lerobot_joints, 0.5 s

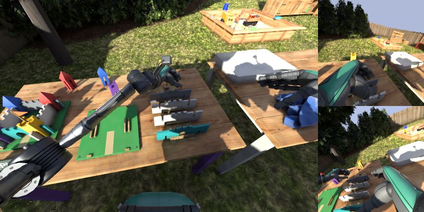R joints -36 57 56 123 109 -55 28, 416 -337 300, 14 81 -57, 98 -18 -1, 96, tips 15 -12 123, 21 106 124, 4 106 125, -13 107 122, -28 104 102. L joints 47 20 -48 101 26 -49 78, 575 -89 209, 13 -76 -63, -99 -8 -11, 26, tips 15 -26 124, 21 -67 125, 4 -67 125, -12 -68 122, -28 -70 110. Torso joints 225. Base. Head 0 41. Camera 146 0 551, 64 0 -76, 0 -100 0
{"right_j1.pos": -35.6, "right_j2.pos": 57.0, "right_j3.pos": 55.7, "right_j4.pos": 122.6, "right_j5.pos": 109.5, "right_j6.pos": -55.2, "right_j7.pos": 28.1, "right_grip.pos": 100, "right_thumb_x.pos": 15.0, "right_thumb_y.pos": -12.0, "right_thumb_z.pos": 123.1, "right_index_x.pos": 21.1, "right_index_y.pos": 105.7, "right_index_z.pos": 124.2, "right_middle_x.pos": 4.0, "right_middle_y.pos": 106.3, "right_middle_z.pos": 125.3, "right_ring_x.pos": -12.5, "right_ring_y.pos": 106.7, "right_ring_z.pos": 121.6, "right_little_x.pos": -28.1, "right_little_y.pos": 104.4, "right_little_z.pos": 102.2, "left_j1.pos": 47.3, "left_j2.pos": 20.4, "left_j3.pos": -48.4, "left_j4.pos": 101.3, "left_j5.pos": 25.5, "left_j6.pos": -49.2, "left_j7.pos": 77.9, "left_grip.pos": 27, "left_thumb_x.pos": 15.2, "left_thumb_y.pos": -26.3, "left_thumb_z.pos": 124.4, "left_index_x.pos": 21.0, "left_index_y.pos": -67.5, "left_index_z.pos": 125.5, "left_middle_x.pos": 4.1, "left_middle_y.pos": -67.0, "left_middle_z.pos": 125.4, "left_ring_x.pos": -12.4, "left_ring_y.pos": -67.8, "left_ring_z.pos": 121.6, "left_little_x.pos": -27.5, "left_little_y.pos": -70.5, "left_little_z.pos": 109.6, "t1.pos": 224.9, "forward.pos": 0.0, "left.pos": 0.0, "turn_left.pos": 0.0, "pan.pos": -0.1, "tilt.pos": 41.4}

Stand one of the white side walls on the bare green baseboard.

{"right_j1.pos": -35.6, "right_j2.pos": 57.0, "right_j3.pos": 55.7, "right_j4.pos": 122.5, "right_j5.pos": 109.5, "right_j6.pos": -55.2, "right_j7.pos": 28.1, "right_grip.pos": 100, "right_thumb_x.pos": 14.9, "right_thumb_y.pos": -12.0, "right_thumb_z.pos": 123.1, "right_index_x.pos": 21.1, "right_index_y.pos": 105.6, "right_index_z.pos": 124.3, "right_middle_x.pos": 3.9, "right_middle_y.pos": 106.3, "right_middle_z.pos": 125.3, "right_ring_x.pos": -12.6, "right_ring_y.pos": 106.7, "right_ring_z.pos": 121.6, "right_little_x.pos": -28.1, "right_little_y.pos": 104.3, "right_little_z.pos": 102.2, "left_j1.pos": 41.5, "left_j2.pos": 19.5, "left_j3.pos": -49.8, "left_j4.pos": 95.1, "left_j5.pos": 21.4, "left_j6.pos": -40.0, "left_j7.pos": 76.3, "left_grip.pos": 27, "left_thumb_x.pos": 15.2, "left_thumb_y.pos": -26.0, "left_thumb_z.pos": 124.5, "left_index_x.pos": 20.9, "left_index_y.pos": -66.7, "left_index_z.pos": 125.6, "left_middle_x.pos": 4.1, "left_middle_y.pos": -67.0, "left_middle_z.pos": 125.4, "left_ring_x.pos": -12.5, "left_ring_y.pos": -67.7, "left_ring_z.pos": 121.7, "left_little_x.pos": -27.3, "left_little_y.pos": -70.8, "left_little_z.pos": 109.6, "t1.pos": 224.8, "forward.pos": 0.0, "left.pos": 0.1, "turn_left.pos": 0.0, "pan.pos": -0.1, "tilt.pos": 41.4}
